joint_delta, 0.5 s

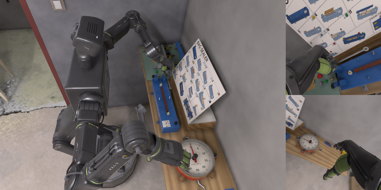R joints -9 99 62 93 98 -105 11, 343 -478 429, 0 0 -100, 100 0 0, 96, tips 15 -12 123, 21 106 124, 4 106 125, -13 107 122, -28 104 102. L joints 101 52 -102 126 57 -80 89, 458 189 136, 0 -1 -100, -98 -18 0, 0, tips 15 -38 124, 16 -53 125, 6 -45 63, -10 -42 56, -22 -42 51. Torso joints 424. Base. Camera 232 -730 1095, 5 62 -79, 100 -5 3

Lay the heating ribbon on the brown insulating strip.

R501498500503499500501500 L485270523461518401668500t501492497i501507497m500500500r500501501l500500500 T501 B500500500
